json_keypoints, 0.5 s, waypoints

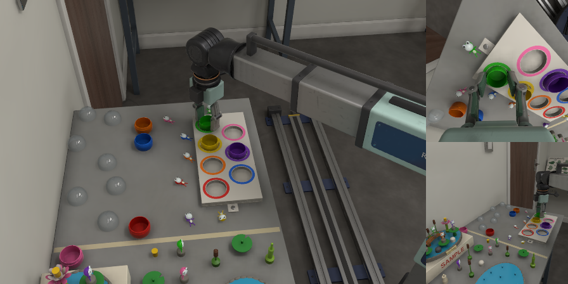R 82 -719 32, 0 0 -100, 2 100 0, 43. Base. Camera 720 -101 861, -51 -48 -72, -68 73 0
{"arm": {"points": [82.1, -718.6, 152.3, 81.2, -750.2, 32.2, 82.3, -686.9, 32.3]}, "base": [0.0, 0.0, 0.000]}

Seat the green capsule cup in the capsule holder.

{"arm": {"points": [82.2, -718.5, 152.1, 81.3, -756.7, 32.1, 82.7, -680.2, 32.2]}, "base": [0.2, 0.2, 0.000]}
